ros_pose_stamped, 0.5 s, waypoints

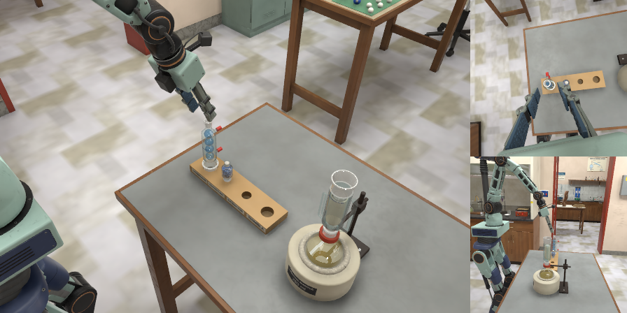R 507 -35 247, 38 3 -93, 10 -99 1, 46. Camera 27 -644 837, 50 51 -70, 72 -70 0
pose: {position: {x: 0.5075, y: -0.0349, z: 0.2467}, orientation: {x: -0.980, y: -0.050, z: -0.193, w: 0.005}}
gripper: {position: 0.0458}

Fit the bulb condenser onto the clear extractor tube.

pose: {position: {x: 0.5180, y: -0.0298, z: 0.2186}, orientation: {x: -0.979, y: -0.054, z: -0.196, w: 0.008}}
